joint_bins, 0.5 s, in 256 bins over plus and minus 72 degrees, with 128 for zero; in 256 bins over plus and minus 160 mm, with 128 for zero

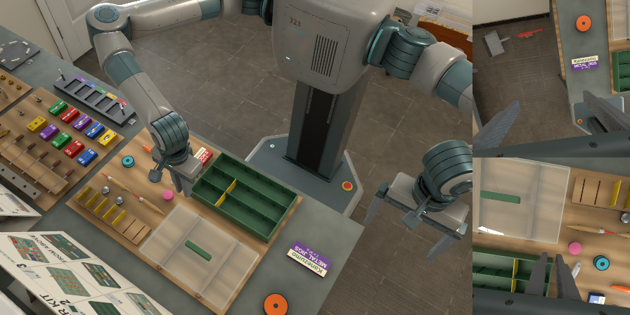R joints 97 28 -103 101 -85 79 -109, 599 -105 87, -1 0 -100, 2 -100 0, 17. L joints 105 69 -83 113 -77 107 -134, 494 422 258, 0 0 -100, 0 -100 0, 128. Torso joints 649. Base. Camera 975 352 1053, -46 -34 -82, -57 82 -1

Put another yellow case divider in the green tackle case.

124 129 130 94 130 131 94 34 128 128 128 128 128 128 128 255 128 128 128 128
